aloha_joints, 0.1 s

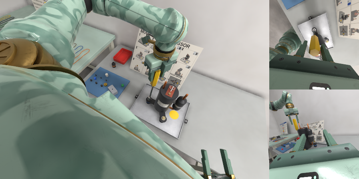R joints -34 11 3 113 151 -62 74, 293 -162 215, 68 69 25, 71 -70 1, 60. L joints 99 48 -100 125 120 -100 -1, 368 180 296, 0 0 -100, 94 -34 0, 46. Torso joints 404. Base. Head 44 59. Camera 93 47 665, 37 36 -86, 69 -72 0
[1.730, 0.833, -1.739, 2.190, 2.096, -1.747, -0.024, 0.42, -0.590, 0.200, 0.060, 1.966, 2.627, -1.081, 1.290, 0.55, 0.404, 0.000, 0.000, 0.000, 0.768, 1.030]

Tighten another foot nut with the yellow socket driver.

[1.792, 0.828, -1.809, 2.192, 2.091, -1.688, 0.437, 0.42, -0.590, 0.201, 0.061, 1.967, 2.627, -1.081, 1.290, 0.55, 0.404, 0.000, 0.000, 0.000, 0.766, 1.029]
